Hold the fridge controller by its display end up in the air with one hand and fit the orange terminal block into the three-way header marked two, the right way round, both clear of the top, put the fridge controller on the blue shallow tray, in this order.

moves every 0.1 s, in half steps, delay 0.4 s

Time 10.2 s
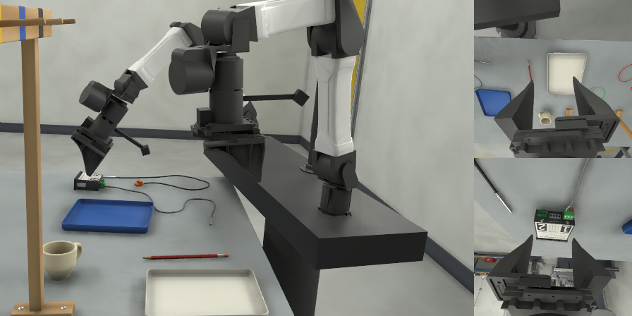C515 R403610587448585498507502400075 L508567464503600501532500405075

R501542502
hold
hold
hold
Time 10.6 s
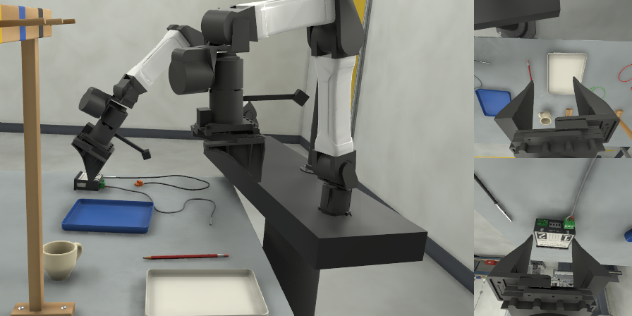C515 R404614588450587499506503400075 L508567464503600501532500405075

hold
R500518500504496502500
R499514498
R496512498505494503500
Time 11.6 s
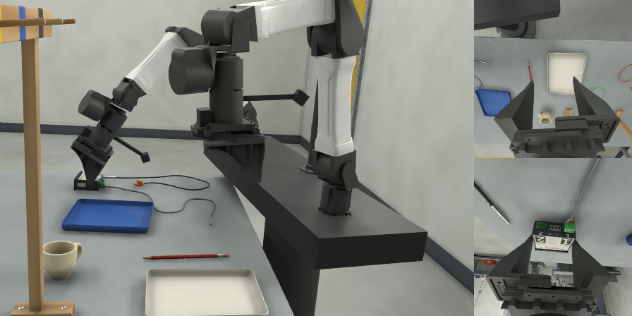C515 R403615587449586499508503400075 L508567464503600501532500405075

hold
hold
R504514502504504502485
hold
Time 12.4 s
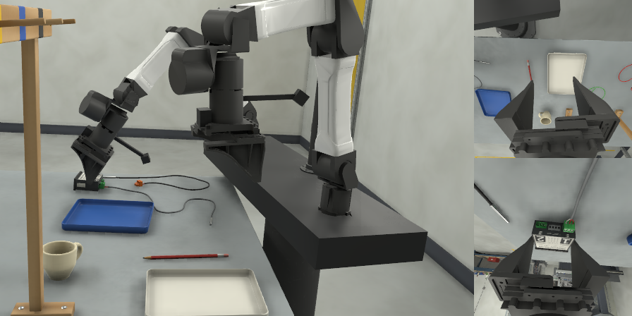C515 R403615587447585501505505400070 L508567464503600501532500405075

R531464490501478494500
R549438475499458493500
R568414457498436494500
R585400433495420497500
R592398413492412499500
R603412401491408502500
R617434400494406499500
R632454403496406498500
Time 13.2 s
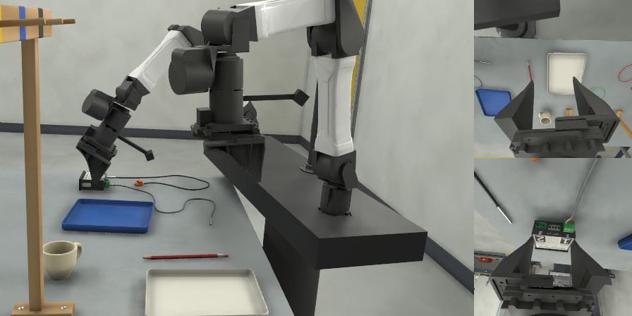C515 R409611586451587496520506402070 L508567464503600501532500405075

R636466405497408497500
R633476397495410497500
R627484389495410497500
R623490385493410498500
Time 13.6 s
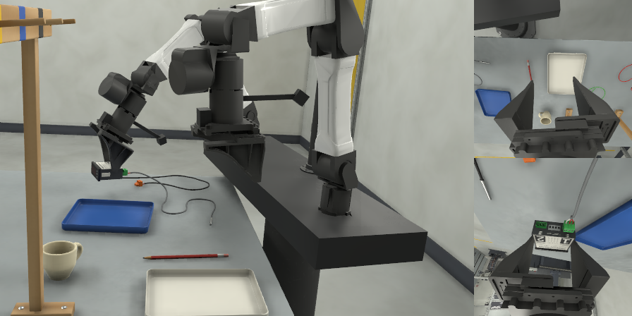C515 R423601572457587474557504418070 L508567464503600501532500405075

R623500385493410498500
R620510384493410498500
R617526390495410497500
R612544404496412495500
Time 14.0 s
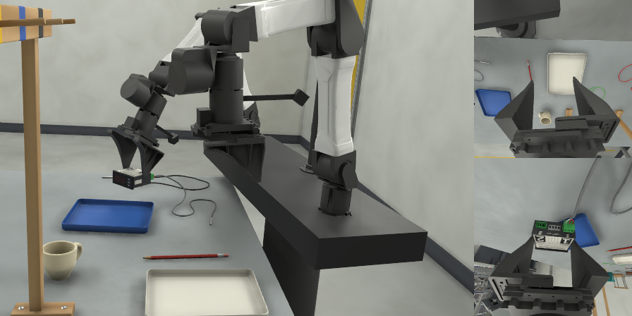C515 R442601558473588460585502447070 L508567464503600501532500405075

R604556418496414495500
R580560430493420498500
R555558437490430500500
R530550448487444500500
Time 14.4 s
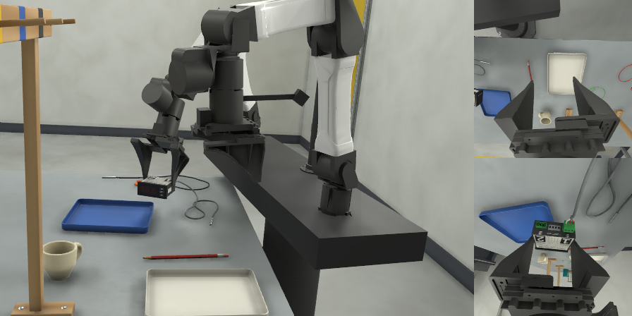C515 R459602543492587451599501485070 L508567464503600501532500405075

R513542459486460501500
R510540474487472500500
R512544493493482498500
R513544503
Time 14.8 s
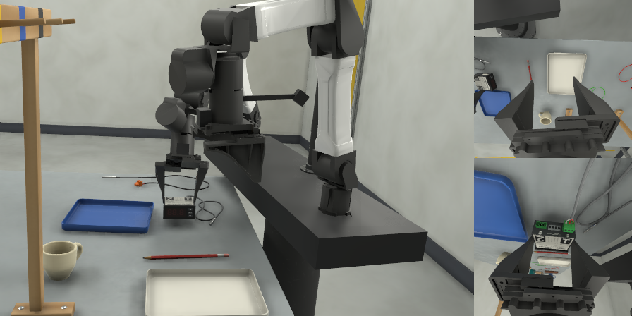C515 R471611535510587452598499519070 L508567464503600501532500405075

R513544510502492496510
hold
hold
hold
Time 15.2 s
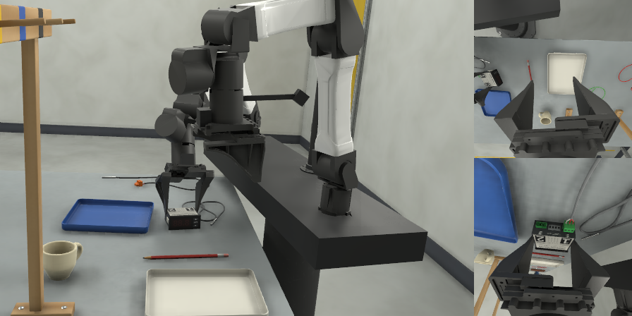C515 R472614532515585450595501531070 L508567464503600501532500405075

hold
hold
hold
hold
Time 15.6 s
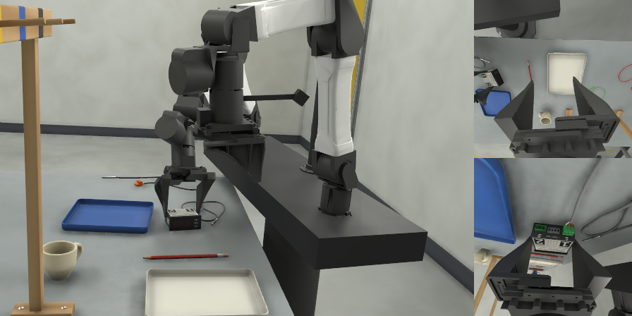C515 R472616533516585450595501532075 L508567464503600501532500405075

hold
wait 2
R506494498499496498500 L490500510501506507500
R502460490497498500500 L482502522502514512500
R495430491496502501500 L472504541504524517500
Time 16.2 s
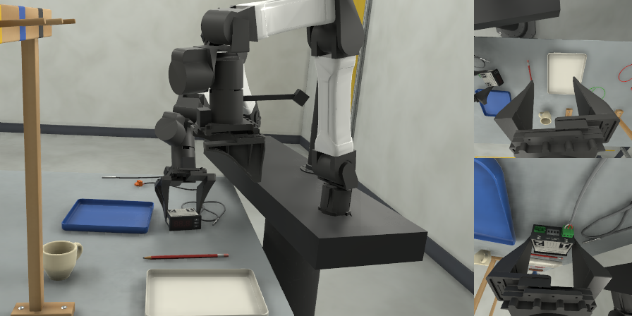C515 R472616533516585450595501532075 L508567464503600501532500405075

R487402497495508504500 L462508561507534525500
R480380516497520505500 L450510584510544531500
R471370537495534507461 L440516600515552537500
R456380564491550508500 L430524616518562542500
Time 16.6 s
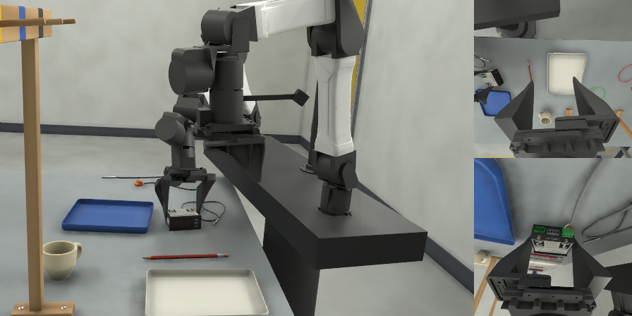C515 R472616533516585450595501532075 L507567464502600501531500405075

R443408598489564506500 L423532630521568545500
R430446629490574503500 L418540634522572549500
R418468634487576506500 L416546635523574551500
R417478632482574507500 L417554629523574551500
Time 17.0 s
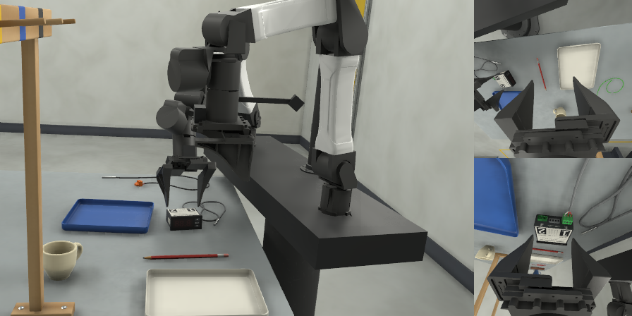C515 R470603534511584447597503526051 L502569476493600506511507401075

R417478626481572508500 L418560624525574549500
R418478624480568511500 L420562617526576551500
R418482624480566511500 L423562611526576551500
R420490624482566512500 L428566602526576551500
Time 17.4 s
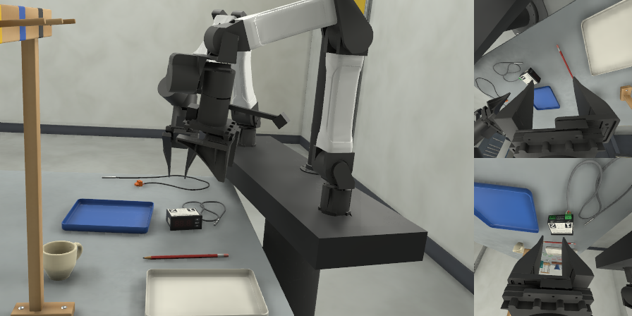C515 R463596554495583445600503496036 L494576496482596520476516404075

R422498626482566512500 L438568594528578550500
R425508623483566511500 L446566580528578550500
R425516617483568511500 L455562568526576551500
R437524597485564510500 L462552552523570548500
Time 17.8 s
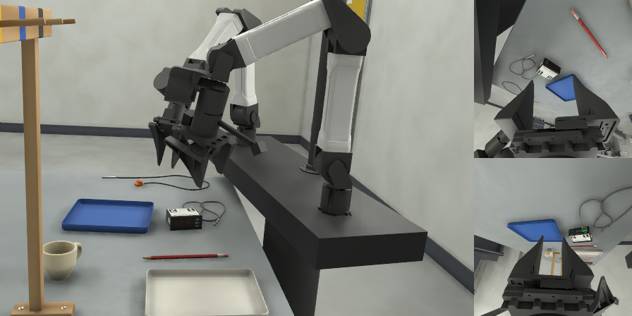C515 R453596575476580446593503464036 L485585512475589538443518420075

R451528570486556509500 L471544537521562545500
R471526537488544510500 L476530525517550537500
R480522511489532509500 L483522514514536530500
R487518500
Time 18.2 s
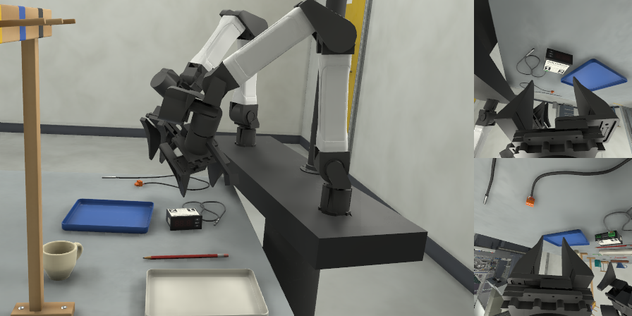C515 R444600594459578453577502437036 L480595522475579556418513444075

R492514499
L498510504506510508500
hold
hold
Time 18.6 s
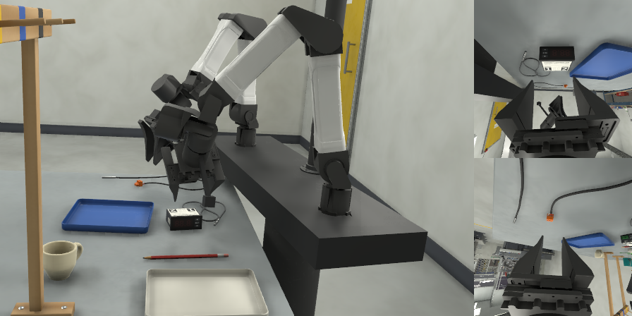C515 R441604601449575458564501423036 L477599525477572566407503464075

R491508495500504503500 L503516510506502501500
R479508486499504506500 L501520520509500498500
R464518478496504508500 L500530531513498500500
R453528471496504511500 L499540540517498499500
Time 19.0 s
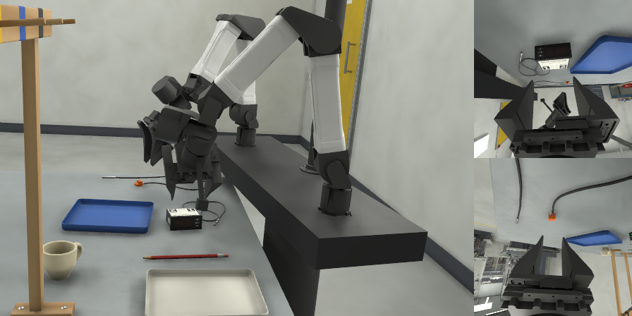C515 R439604600446573458561500421036 L476599525476570568405500467075

R455534473 L497546541518498500500
R464538478494506512500 L496542537520498502500
R475532485 L490534523517496505500
R486524489496504511500 L492524512
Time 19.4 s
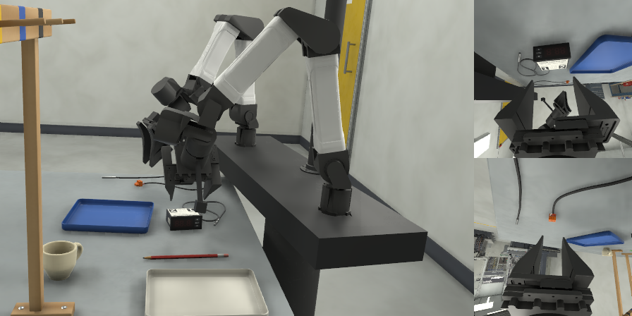C515 R439607600446574459561500421036 L476600527476568569405499467075

R492514493 L491516508
hold
L499508506507498499500
hold
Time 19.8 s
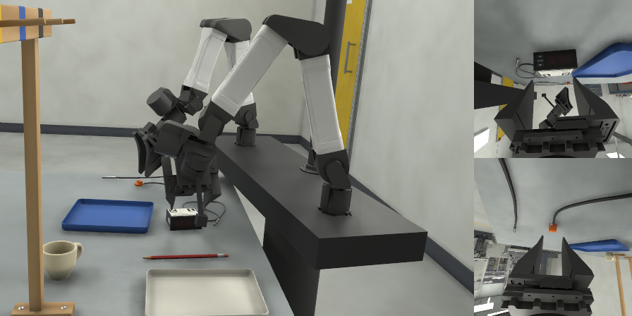C515 R436614598445572459560501420036 L476606530475564573406501466075

L507508505
R503516503 L508512504503502497500
R501520504503504500500 L510516502500506500500
R499522506 L510518502
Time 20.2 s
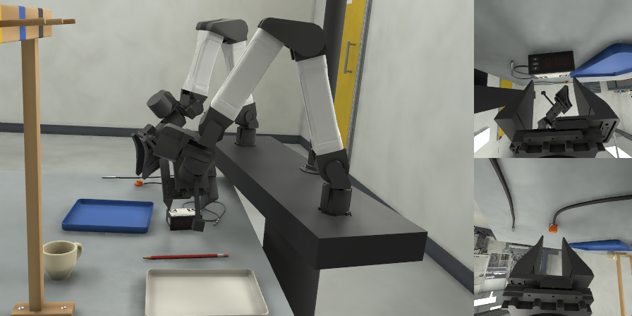C515 R434614597442570458560501420036 L474607530473562573406499466075

R498522507 L510520500498508501500
R497522505503504500500 L508524501
R498526504 L506528501
R498526504 L506530501
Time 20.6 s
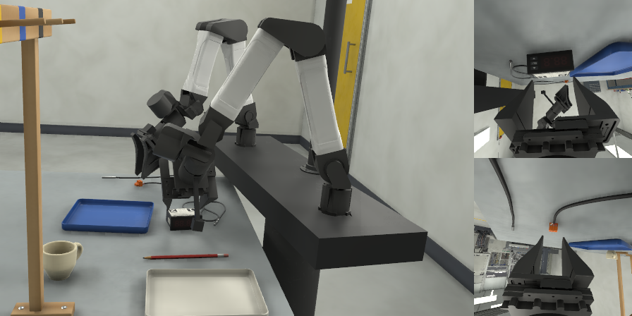C515 R434614597442570458560502420036 L474607530473562574406499466075

R498524504 L503530500
R497518503
hold
L501512502501502502500
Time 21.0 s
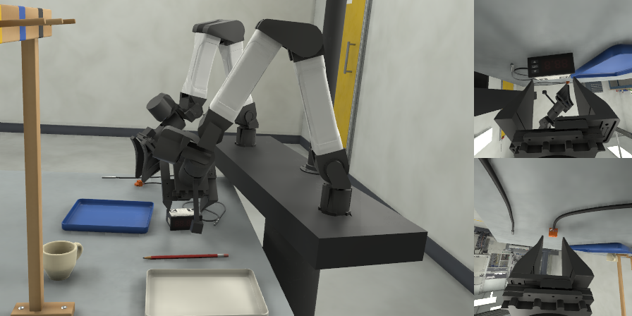C515 R434617597443571459560502420036 L474609530474562574405498468075

hold
R501508504501504502464 L503510500500502500485
hold
hold
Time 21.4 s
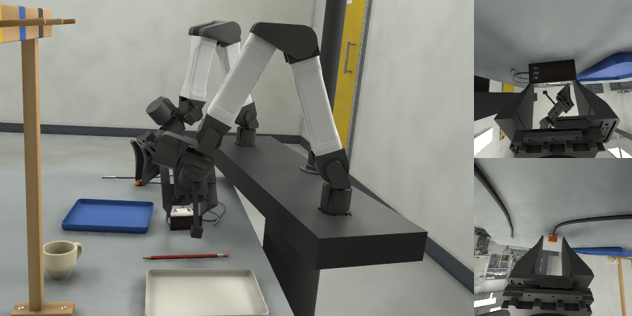C515 R434619597442571459560502420036 L474611530474563574405499468075

hold
hold
hold
hold
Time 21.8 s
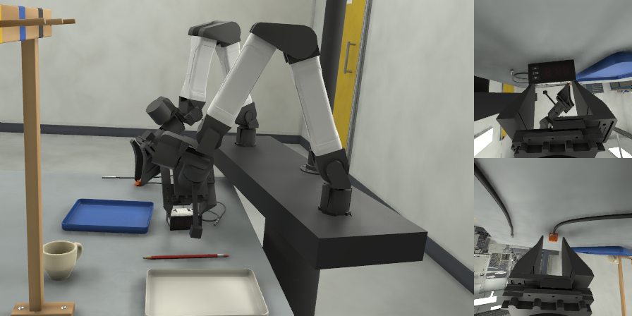C515 R434619597442570459560502420036 L474611530474563574405498468070

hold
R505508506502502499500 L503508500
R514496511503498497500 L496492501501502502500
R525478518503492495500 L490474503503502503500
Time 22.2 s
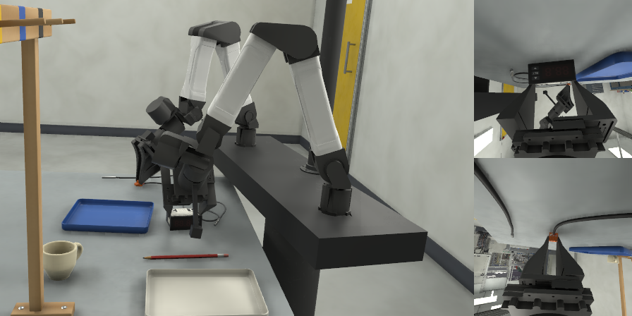C515 R433618597442570459559502420015 L474611530474563574405498468070

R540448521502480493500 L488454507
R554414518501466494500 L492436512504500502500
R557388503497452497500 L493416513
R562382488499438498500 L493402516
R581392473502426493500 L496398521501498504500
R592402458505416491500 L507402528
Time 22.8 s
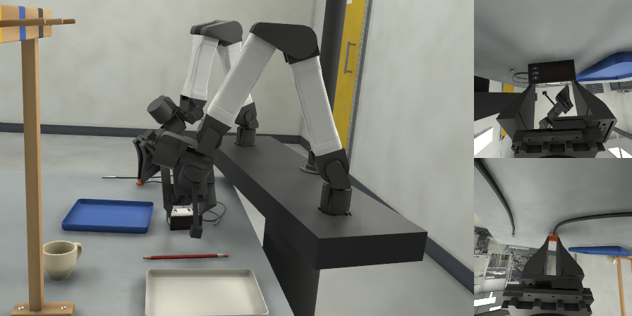C515 R436615599443571458562502421015 L474610530475563574405500469070

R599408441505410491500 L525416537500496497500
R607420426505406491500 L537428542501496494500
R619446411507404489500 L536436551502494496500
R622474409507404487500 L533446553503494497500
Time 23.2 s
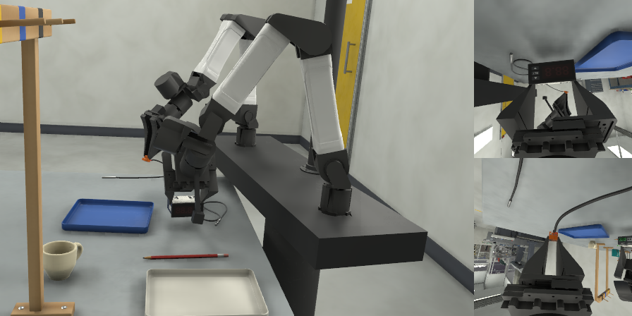C515 R441596596452566443578504438015 L474599532474562574405497469070

R614500405507408487500 L528460550
R601524402509414485500 L517466546504492499500
R585538408508424488500 L497464541505492503500
R570538418504434492500 L485462538505492509500
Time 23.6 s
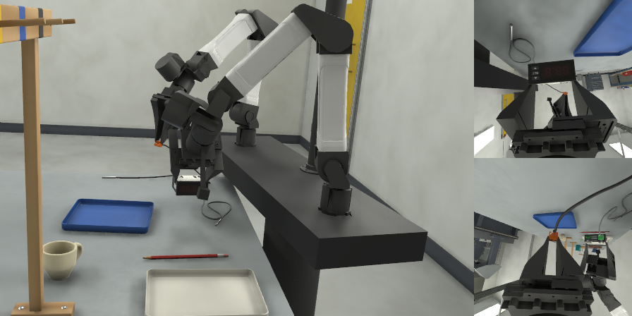C515 R452584585478568430596504474015 L477588539473561574405496469070

R549530434501448494500 L475468533505494509500
R533520452497460497500 L473478527503494507500
R520512471
R513504481
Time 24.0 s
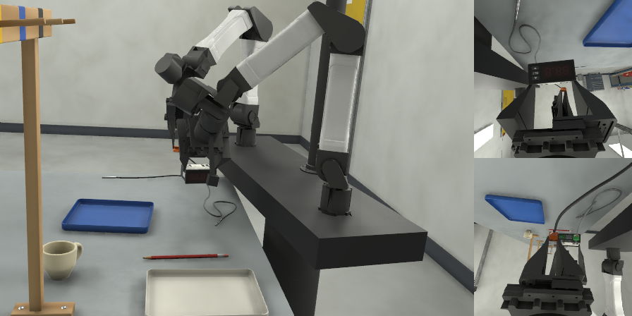C515 R465586571509571430599499513015 L481585545474561575405499468070

hold
hold
hold
hold
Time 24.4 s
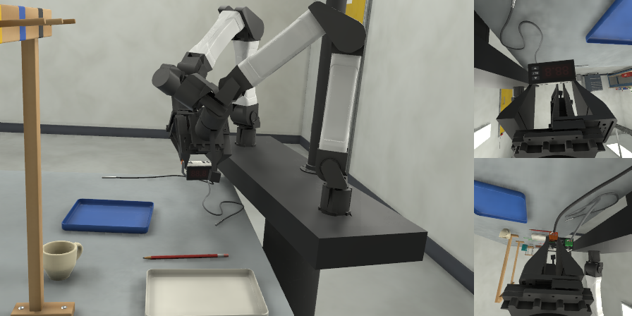C515 R469590565522571433596498529015 L481584548474561575406500467070

R509502492503500497500 L487484516504502505500
R511504494506504495500 L495486522504502502500
R516506495508506494500 L500488528503504500500
R516506495509508492500 L502488532504504499500
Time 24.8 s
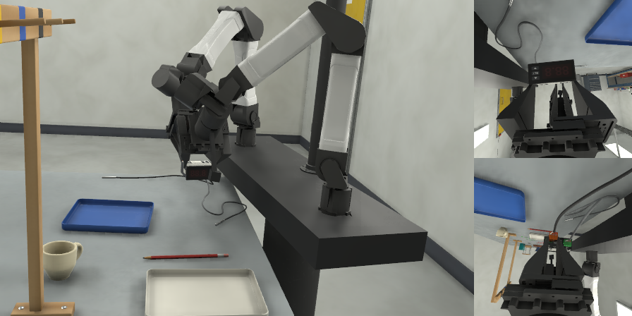C515 R469590564522571433595499531015 L480584548473561574406500466070

R516506495509508492500 L503488529504504499500
R515506496508508494500 L499488524
L497488518
hold
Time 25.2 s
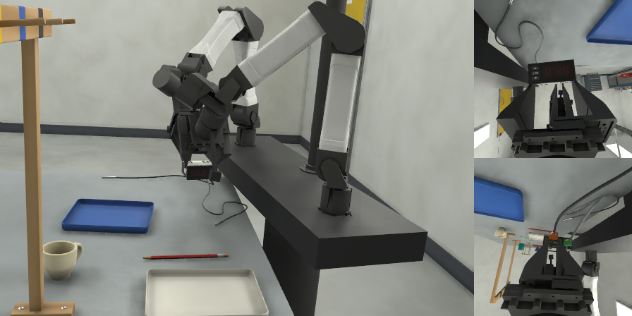C515 R471590564523571434595497530015 L481584550475561575405501468070

R503504500
L490488510503500503500
hold
hold
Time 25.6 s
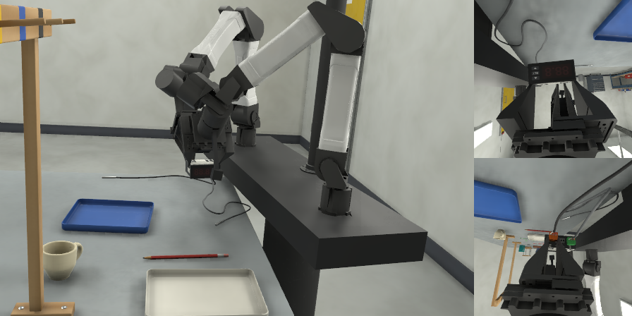C515 R473590563524572434596494528015 L483584552477561576405502469070

R502504499504504499500 L492490512501500502500
L493490513501498502500
R502502499503504497500
hold
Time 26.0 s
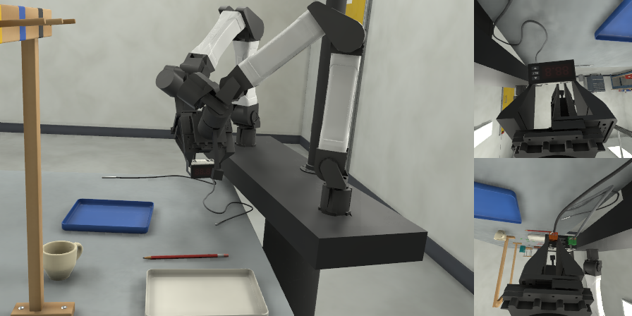C515 R473590563524572434596494527015 L483584552477561576405503469070

L489490509501498502500
hold
hold
hold
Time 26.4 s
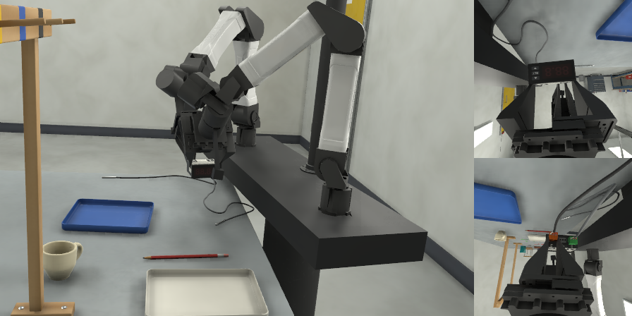C515 R473590563523572434596493527015 L484585553478561576405503469070

R499504498503496507500 L486492509498502507500
R496506498503492513500 L486492509494506512500
R496506498504492515500 L485492510
R496506498 L486492509496506514500
